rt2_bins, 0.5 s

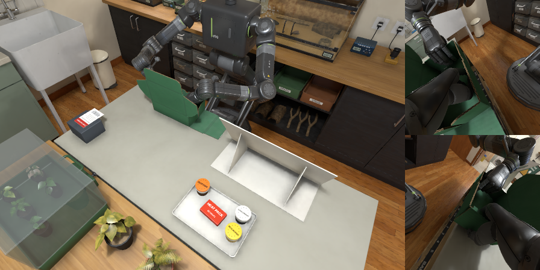R 480 -117 822, 0 6 -100, -2 100 6, 5, tips 16 41 122, 21 61 124, 4 61 125, -12 62 121, -27 63 109. L 447 74 820, -15 6 -99, 1 100 6, 0, tips 32 -78 94, 28 -110 122, 5 -40 64, -10 -37 58, -22 -38 55. Base. Camera 1211 633 1660, -55 -37 -75, -57 82 1

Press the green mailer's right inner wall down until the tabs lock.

0 128 129 130 139 128 130 248 127 121 130 128 131 129 127 128 129 128 130 128 128 128 128 140 130 152 127 126 133 255 128 128 128 128 127 128 128 128 128 128 128 128 128 128 128 128 128 128
